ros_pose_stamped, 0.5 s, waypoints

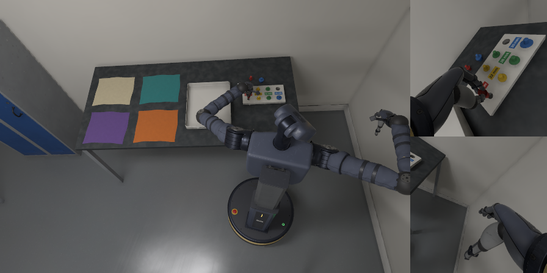R 374 -483 336, 0 0 -100, 100 0 0, 96, tips 15 -12 123, 21 106 124, 4 106 125, -13 107 122, -28 104 102. L 600 252 88, 0 0 -100, -99 16 0, 5, tips 15 -35 124, 24 -55 125, 7 -56 125, -10 -43 56, -22 -41 51. Base. Camera -574 76 1734, 42 21 -88, 27 -96 -9
right_pose: {position: {x: 0.3736, y: -0.4831, z: 0.3355}, orientation: {x: -0.707, y: -0.707, z: 0.000, w: 0.001}}
right_gripper: {position: 0.0960}
right_thumb: {thumb_x: 0.0149, thumb_y: -0.0120, thumb_z: 0.1231}
right_index: {index_x: 0.0211, index_y: 0.1056, index_z: 0.1242}
right_middle: {middle_x: 0.0039, middle_y: 0.1062, middle_z: 0.1253}
right_ring: {ring_x: -0.0126, ring_y: 0.1067, ring_z: 0.1216}
right_little: {little_x: -0.0282, little_y: 0.1044, little_z: 0.1022}
left_pose: {position: {x: 0.5996, y: 0.2520, z: 0.0875}, orientation: {x: -0.649, y: 0.761, z: -0.002, w: 0.001}}
left_gripper: {position: 0.0049}
left_thumb: {thumb_x: 0.0153, thumb_y: -0.0354, thumb_z: 0.1241}
left_index: {index_x: 0.0240, index_y: -0.0550, index_z: 0.1252}
left_middle: {middle_x: 0.0065, middle_y: -0.0556, middle_z: 0.1252}
left_ring: {ring_x: -0.0100, ring_y: -0.0428, ring_z: 0.0559}
left_little: {little_x: -0.0217, little_y: -0.0414, little_z: 0.0506}
base: {forward: 0.0000, left: 0.0000, turn_left: 0.000}

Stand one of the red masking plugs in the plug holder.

right_pose: {position: {x: 0.3744, y: -0.4829, z: 0.3353}, orientation: {x: -0.707, y: -0.707, z: 0.000, w: 0.001}}
left_pose: {position: {x: 0.6002, y: 0.2501, z: 0.0775}, orientation: {x: -0.650, y: 0.760, z: -0.003, w: 0.002}}
left_gripper: {position: 0.0000}
left_thumb: {thumb_x: 0.0158, thumb_y: -0.0485, thumb_z: 0.1200}
left_index: {index_x: 0.0224, index_y: -0.0485, index_z: 0.1226}
left_middle: {middle_x: 0.0055, middle_y: -0.0487, middle_z: 0.1217}
left_ring: {ring_x: -0.0101, ring_y: -0.0431, ring_z: 0.0557}
left_little: {little_x: -0.0211, little_y: -0.0406, little_z: 0.0511}
base: {forward: 0.0000, left: 0.0000, turn_left: 0.001}
